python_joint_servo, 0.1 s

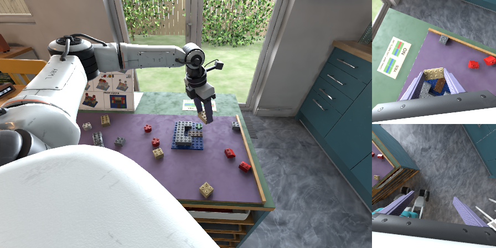R joints 134 55 -95 105 -57 112 -125, 360 -270 347, 0 0 -100, 0 -100 0, 128. L joints 100 66 -105 90 -89 69 11, 540 404 92, 26 -6 -96, -22 -98 0, 62. Torso joints 306. Base. Head 48 41. Camera 126 63 503, 51 56 -66, 74 -67 0
right.servo_j([2.332, 0.967, -1.664, 1.832, -0.988, 1.959, -2.180])
right.gripper.move(0.128)
left.servo_j([1.750, 1.158, -1.836, 1.576, -1.553, 1.207, 0.193])
left.gripper.move(0.062)
torso.move(0.306)
base.move(0.000, 0.000, 0.000)
head.move(0.837, 0.715)

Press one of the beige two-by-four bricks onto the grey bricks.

right.servo_j([2.333, 0.967, -1.664, 1.832, -0.989, 1.959, -2.179])
left.servo_j([1.749, 1.333, -1.802, 1.703, -1.477, 1.257, -0.227])
left.gripper.move(0.052)
head.move(0.836, 0.715)
